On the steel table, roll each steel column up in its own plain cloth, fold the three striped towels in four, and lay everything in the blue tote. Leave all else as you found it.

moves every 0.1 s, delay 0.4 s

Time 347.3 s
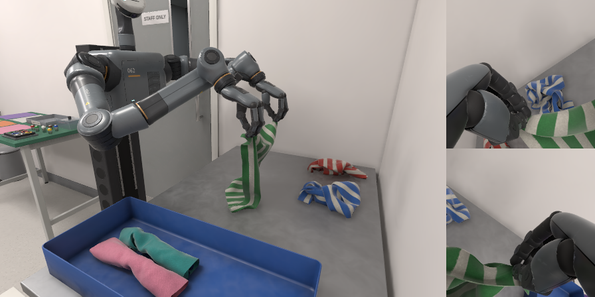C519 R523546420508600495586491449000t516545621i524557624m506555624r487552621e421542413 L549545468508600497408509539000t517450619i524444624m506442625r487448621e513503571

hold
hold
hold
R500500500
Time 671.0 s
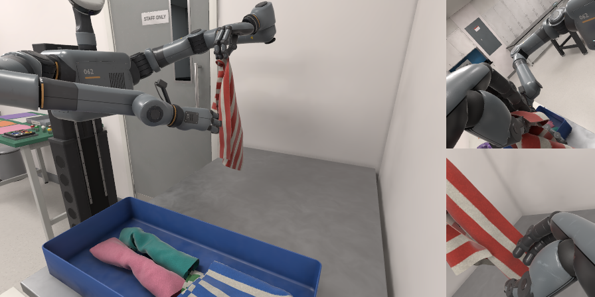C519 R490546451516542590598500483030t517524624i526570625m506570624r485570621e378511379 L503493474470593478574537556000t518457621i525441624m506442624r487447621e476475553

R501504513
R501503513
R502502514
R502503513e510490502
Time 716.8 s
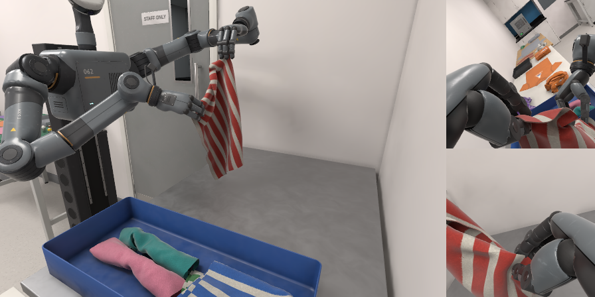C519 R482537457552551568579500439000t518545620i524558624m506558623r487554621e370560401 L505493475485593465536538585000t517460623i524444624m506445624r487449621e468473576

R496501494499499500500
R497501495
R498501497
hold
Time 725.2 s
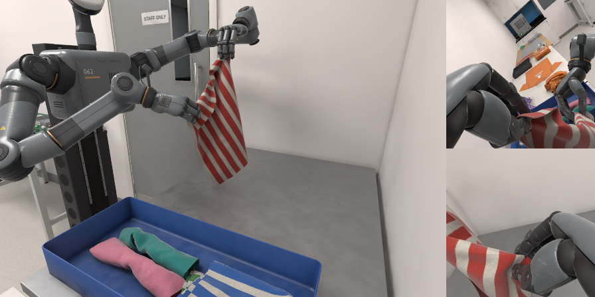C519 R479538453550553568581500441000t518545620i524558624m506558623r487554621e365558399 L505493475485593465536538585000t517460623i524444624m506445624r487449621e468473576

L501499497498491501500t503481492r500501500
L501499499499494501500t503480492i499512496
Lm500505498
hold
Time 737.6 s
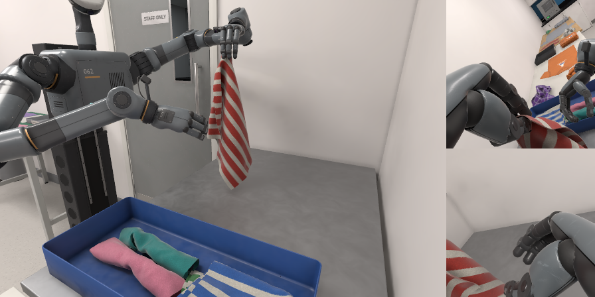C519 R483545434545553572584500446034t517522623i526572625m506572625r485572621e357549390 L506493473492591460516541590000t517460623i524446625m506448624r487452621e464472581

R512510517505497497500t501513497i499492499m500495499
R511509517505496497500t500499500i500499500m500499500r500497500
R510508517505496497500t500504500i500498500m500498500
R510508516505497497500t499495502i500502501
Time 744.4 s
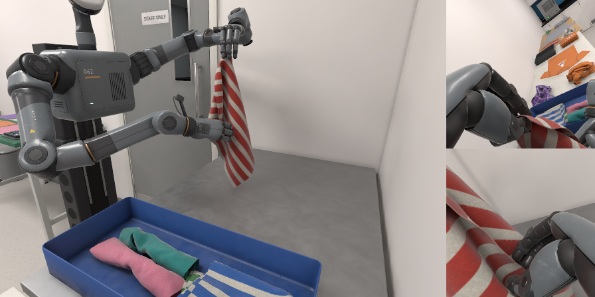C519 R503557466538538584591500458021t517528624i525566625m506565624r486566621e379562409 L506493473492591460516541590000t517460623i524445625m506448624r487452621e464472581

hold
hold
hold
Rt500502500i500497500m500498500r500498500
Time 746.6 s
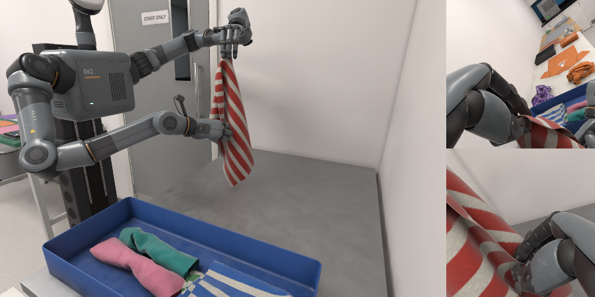C519 R503557466538538584591500458000t517544621i524556623m506557623r487555621e380562409 L506493473492591460516541590000t517460623i524445625m506448624r487452621e464472581

Rm500497499r500499500
hold
hold
Ri499491497m500497499
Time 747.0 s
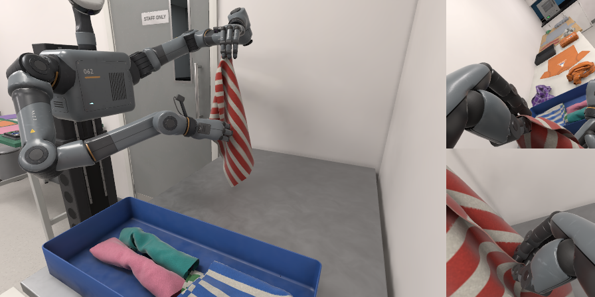C519 R504557466538538584591500458000t517544621i524556624m506556623r487554621e380562409 L506493473492591460516541590000t517460623i524445625m506448624r487452621e464472581

hold
hold
Rt502513495m500497499
Rr500499500
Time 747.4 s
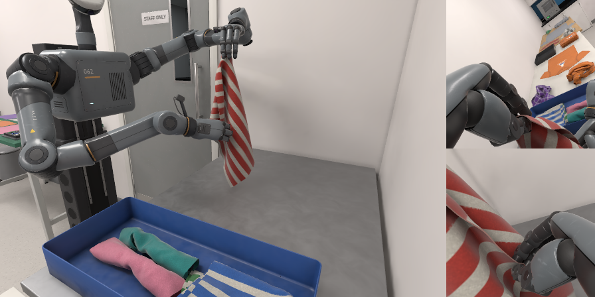C519 R504557466538538584591500458000t517544621i524556624m506556623r487553621e380562409 L506493473492591460516541590000t517460623i524445625m506448624r487452621e464472581

hold
Ri499490496m500496498
Rt502513494
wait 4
R497498495499501500500 L499502501496496502500
R494495491497503501500 L499504502493493503500
R493494489496504501500m500496499 L499505503491491504500
R493494490497503501500 L498504503491491504500
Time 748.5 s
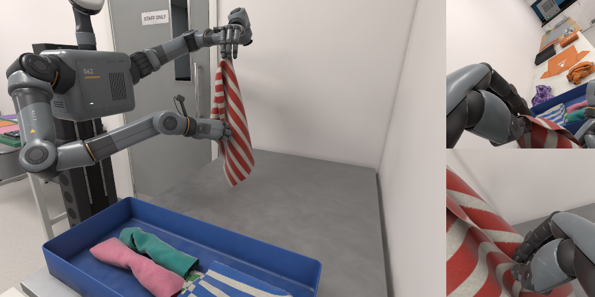C519 R504557466538538584591500458000t517544621i524555624m506556623r487552621e380562409 L506493473492591460516541590000t517460623i524445625m506448624r487452621e464472581

R493494489497503501500 L498505502492491504500
R493494488496503501500 L499505501493491504500
R493494488495503502500 L500505501494490504500
R493493488495502502500 L499505501494490504500
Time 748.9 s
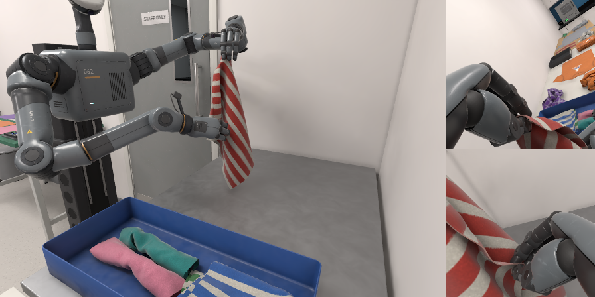C519 R501555461542542581589500454000t517544621i524555624m506556624r487552621e377562408 L506494474493586449503552586000t517460623i524445625m506447624r487452621e461475588

R493493488495502502500 L499505502494490504500
R492493488495502502500 L499505502495490503500
R492492487494502503500 L499505501496490503500
R492492486494503503500 L498504500497490504500
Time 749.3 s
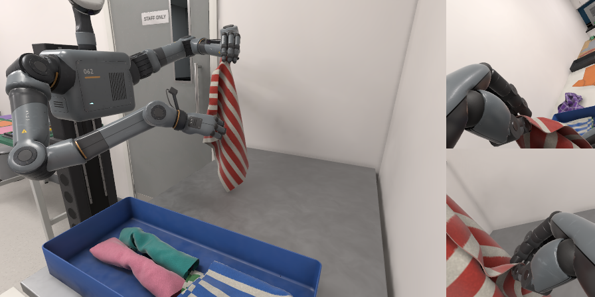C519 R498552456544548576587498451000t517544621i524555624m506555624r487552621e375561405 L506497474496580440488559580000t516460623i524445625m506447624r487452621e457478594

R491492486493503503500 L499504500498490503500
R491493486492502503500 L499505500498491503500
R491492486492502503500 L499505501499490503500
R491491487492502503500e498487487 L499504501499490503500
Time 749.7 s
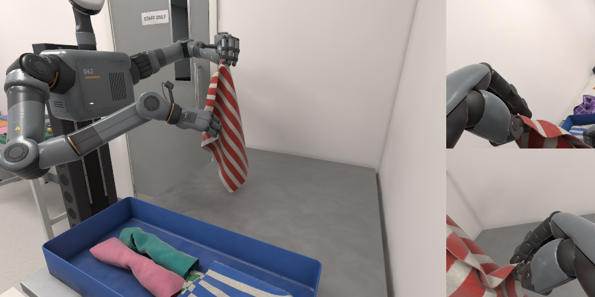C519 R495549450545556570585497448000t517545621i524555624m506555624r487552621e373558401 L506498474502576435473563572000t515459623i524448624m506447624r487452621e453479598

R491491487492502504500e499485486 L499503501500491502500
R492490487492502504500 L499504500501491502500
R492490487492502503500 L499503499501491502500
R492489488491502503500 L499504499501491502500
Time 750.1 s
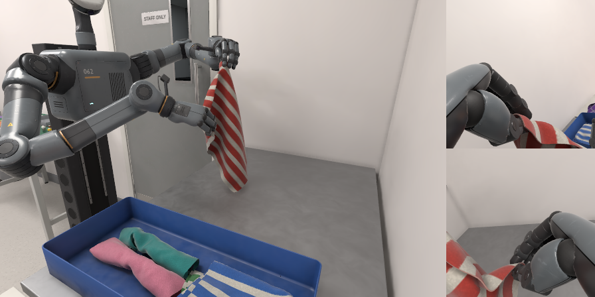C519 R492547444544564562584495446000t517545621i524555624m506555624r487552621e373555398 L506500474508575434461563567000t515459623i524448624m506447624r487452621e451480600

R492487488491501504500 L499503500502491502500
R491486489491501504500 L498505501503492502500
R491485489490501504500 L498505501504492502500
R492484488490501504500 L499505500504492502500
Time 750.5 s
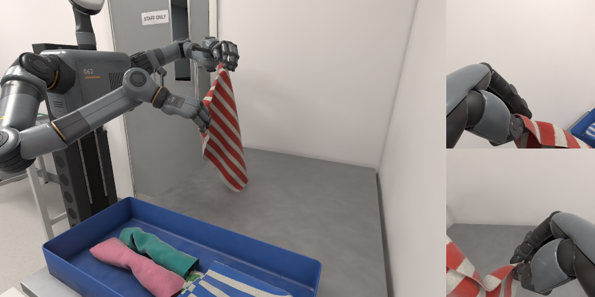C519 R488542438543575551582491444000t517545621i524555624m506555624r487552621e373548392 L506502474515576436449561561000t515459623i524447624m506447624r487452621e449478601

R493483489491500503500 L499504499504492501500
R493483489490500503500 L500504499504492501500
R494483490490501504500 L499503499505493501500
R494482492490501504500 L499503500505493501500
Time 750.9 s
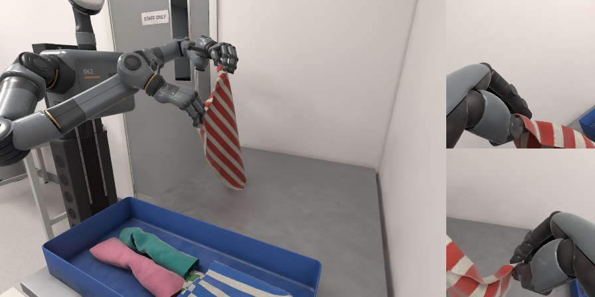C519 R484537433539583540582488444000t517545621i524555624m506555624r487552621e374543388 L505504475519579441441557557000t516459623i524447624m506447624r487452621e448477600

R495483494491500503500 L499504500506493501500
R495483495491500503500 L499504500506493501500
R496484496492500503500 L499503499506493501500
R496484497492500502500 L499504499506494501500
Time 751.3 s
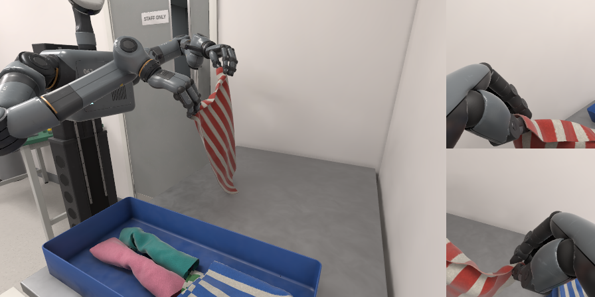C519 R481530428535589528582484445000t517545621i524555624m506555624r487552621e376535385 L505506475523583449434552554000t516459623i524447624m506447624r487452621e450475599

R497484497492500502500e506483496 L499504500507494502500
R497483497492500502500 L499503500508494502500
R497483497492501502500 L500503500508494501500e504486487
R497484498492500502500 L500504499507494501500
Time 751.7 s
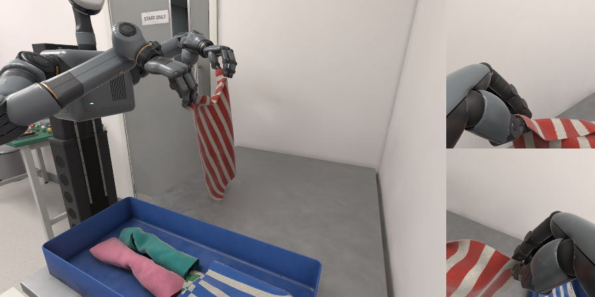C519 R479522425532594514583480447000t517545621i524556624m506555624r487552621e380527383 L505508475527588460427545551000t516459623i524447624m506447624r487452621e452472595

R497484499492500502500 L499504498507495502500
R497484499493500502500 L499504499508495503500
R498484500493500501500 L500503499509494503500
R499485500493500501500 L500503499508495503500
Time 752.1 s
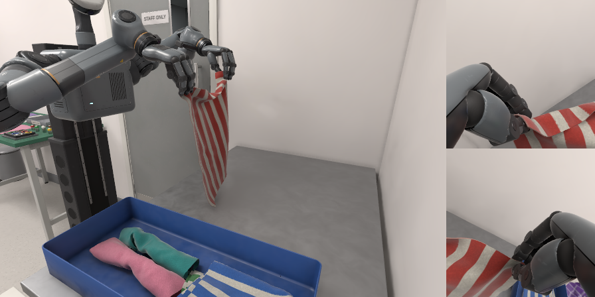C519 R478515423529596504583477449000t517545621i524556624m506555624r487552621e383521382 L505510475527592471422539549000t515458623i524447624m506447624r487452621e454468591

R499490500 L499502499505497502500
hold
hold
hold
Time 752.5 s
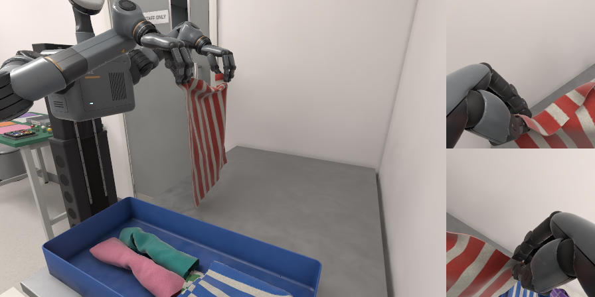C519 R477508423527596493584473452000t517545621i524556624m506555624r487552621e386515382 L505511475525596484416529546000t516458623i524447624m506447624r487452621e456463585

hold
hold
hold
hold
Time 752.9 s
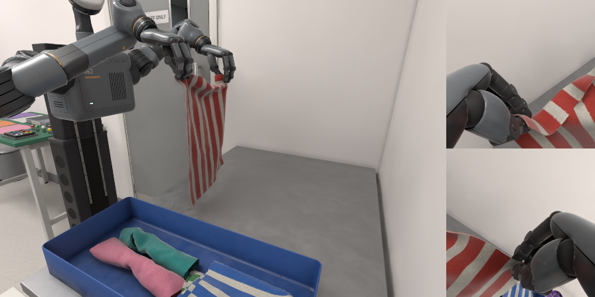C519 R477507423527596491584472453000t517545621i524556624m506555624r487552621e387513383 L504512475524596488415527546000t516458623i524447624m506447624r487452621e456461583

hold
hold
hold
hold
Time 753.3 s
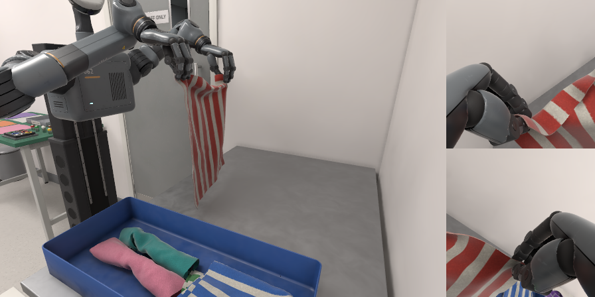C519 R477507423527596492584472453000t517545621i524556624m506555624r487552621e387514383 L505512475524596487415527546000t516458623i524447624m506447624r487452621e456461583

hold
hold
hold
hold
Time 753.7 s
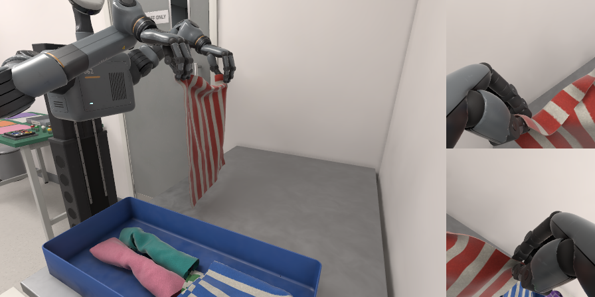C519 R477507423527596492584472453000t517545621i524556624m506555624r487552621e387514383 L504512475524596487415527546000t516458623i524447624m506447624r487452621e456461583

hold
hold
hold
B497500500
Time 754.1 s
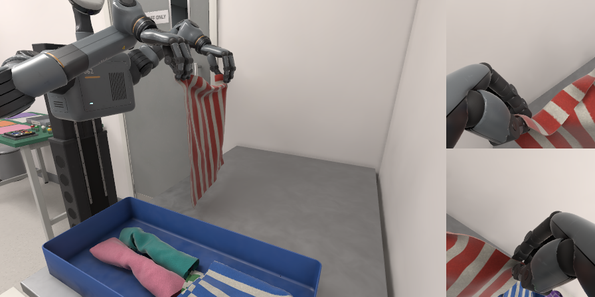C519 R477507423527596492584472453000t517545621i524556624m506555624r487552621e387514383 L504512475524596487415527546000t516458623i524447624m506447624r487452621e456461583

B487500500
R499499501 L499499501 B473500500
B460500500
B450500500
B443500499
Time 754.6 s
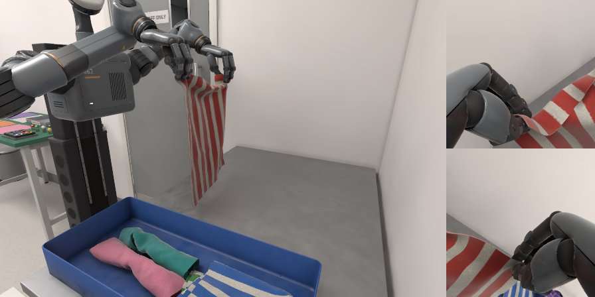C519 R476507423527596492584473453000t517545621i524556624m506555624r487552621e387514383 L504512476524596488415527546000t516458623i524447624m506447624r487452621e456461583

B439500499
B440500499
B444500499
B453500500
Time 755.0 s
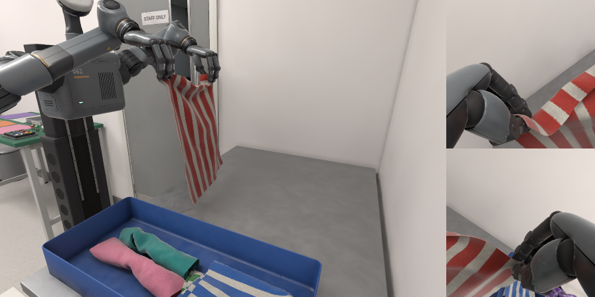C519 R460507432527596492584473453000t517545621i524556624m506555624r487552621e373513390 L488512484524596487415527546000t516458623i524447624m506447624r487452621e442461590

B463500500
B476500500
B490500500
hold
